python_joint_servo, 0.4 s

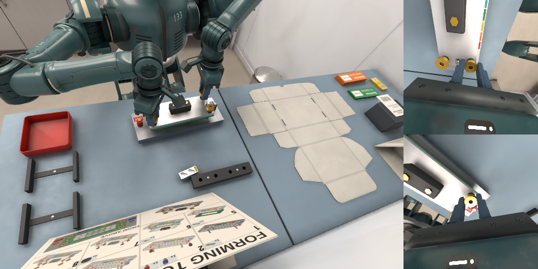R joints 98 38 -78 109 -77 103 -155, 405 -132 939, 0 1 -100, 75 -67 -1, 26. L joints 144 19 -126 114 -44 65 145, 358 67 939, 0 1 -100, -98 21 0, 27. Torso joints 255. Base. Camera 769 -238 1440, -43 36 -83, 45 88 16
right.servo_j([1.719, 0.669, -1.363, 1.906, -1.352, 1.803, -2.707])
right.gripper.move(0.026)
left.servo_j([2.514, 0.327, -2.208, 1.981, -0.771, 1.129, 2.522])
left.gripper.move(0.027)
torso.move(0.255)
base.move(0.000, 0.000, 0.000)

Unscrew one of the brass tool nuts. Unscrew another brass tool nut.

right.servo_j([1.717, 0.673, -1.362, 1.903, -1.346, 1.802, -2.697])
right.gripper.move(0.036)
left.servo_j([2.513, 0.333, -2.206, 1.986, -0.775, 1.129, 2.513])
left.gripper.move(0.037)
